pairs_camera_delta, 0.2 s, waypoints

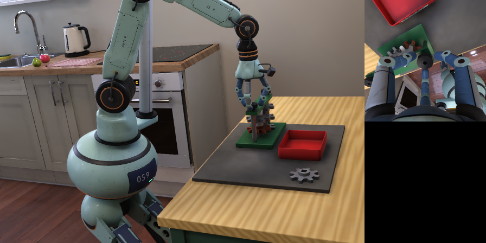R 232 -60 1418, 12 94 32, -98 17 -12, 43, tips 0 -29 147, 26 15 147, -26 15 147. Base. Camera 587, -12 -94 -31

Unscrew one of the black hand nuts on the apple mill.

position x=+0 y=+0 z=+0 rotation rx=+0.0 ry=+0.1 rz=+0.0 grip=-10 thumb thumb_x=+0 thumb_y=+5 thumb_z=+0 index index_x=-4 index_y=-3 index_z=+0 middle middle_x=+5 middle_y=-3 middle_z=+0
